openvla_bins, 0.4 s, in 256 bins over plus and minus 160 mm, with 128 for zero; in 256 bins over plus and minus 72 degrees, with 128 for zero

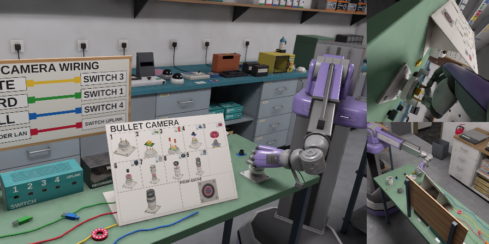R 260 135 1228, -17 0 98, -98 -1 -17, 0, tips 18 39 104, 19 55 104, 7 32 72, -8 29 66, -17 31 59. Base. Camera 604, 8 -94 -35

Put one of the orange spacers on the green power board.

128 134 130 128 134 130 0 128 128 128 128 128 128 128 128 128 128 128 128 128 128 128 128 128 128
